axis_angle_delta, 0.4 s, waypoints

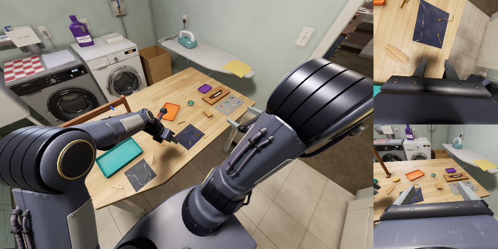R 239 -487 268, 95 -14 -30, -10 -99 13, 110. L 385 -204 131, -10 -44 -89, -91 -33 27, 45. Camera 34 -46 717, 52 -37 -77, -58 -82 0

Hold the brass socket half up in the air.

right rotation: -0.32 -0.66 0.68 0.1
left position: -0.1 -11.5 -6.3; rotation: 0.94 -0.06 0.35 25.3
